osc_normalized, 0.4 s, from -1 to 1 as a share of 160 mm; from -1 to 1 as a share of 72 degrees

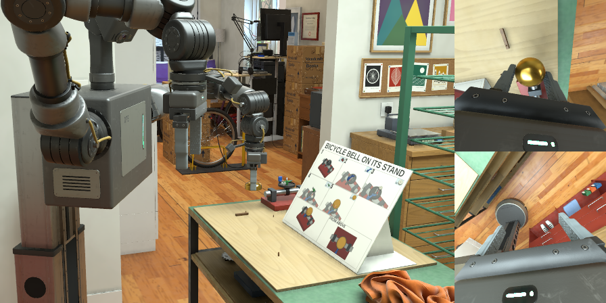R 366 -407 1253, 0 0 -100, 0 -100 0, 110. L 414 452 958, 1 0 -100, -9 100 0, 58. Base. Camera 570 -1373 1477, -13 97 -22, 99 14 2

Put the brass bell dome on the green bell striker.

[0.000, 0.000, 0.000, 0.000, 0.000, 0.000, -1.00, 0.280, 0.159, 0.201, 0.001, 0.008, 0.179, 0.10, 0.000, 0.000, 0.000]
